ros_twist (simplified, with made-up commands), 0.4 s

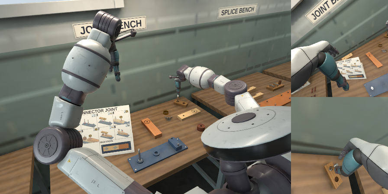R 1061 -449 988, 0 1 -100, 88 -47 -1, 18, tips 22 31 153, 23 85 155, 9 54 92. L 719 183 1408, 0 0 -100, -100 0 0, 119, tips 21 14 152, 30 -130 154, 6 -130 154. Base. Camera -76 387 1702, 80 -37 -48, -45 -89 -7

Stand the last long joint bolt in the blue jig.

right_twist: {linear: {x: -0.007, y: 0.001, z: -0.072}, angular: {x: 0.00, y: 0.02, z: 0.00}}
right_gripper: {position: 0.012}
right_thumb: {thumb_x: 0.000, thumb_y: 0.009, thumb_z: -0.003}
right_index: {index_x: 0.001, index_y: -0.009, index_z: -0.003}
right_middle: {middle_x: -0.002, middle_y: -0.001, middle_z: 0.001}
left_twist: {linear: {x: 0.000, y: 0.000, z: 0.000}, angular: {x: 0.00, y: 0.00, z: 0.00}}
left_gripper: {position: 0.119}
left_thumb: {thumb_x: 0.000, thumb_y: 0.000, thumb_z: 0.000}
left_index: {index_x: 0.000, index_y: 0.000, index_z: 0.000}
left_middle: {middle_x: 0.000, middle_y: 0.000, middle_z: 0.000}
cmd_vel: {linear: {x: 0.000, y: 0.000}, angular: {z: 0.000}}
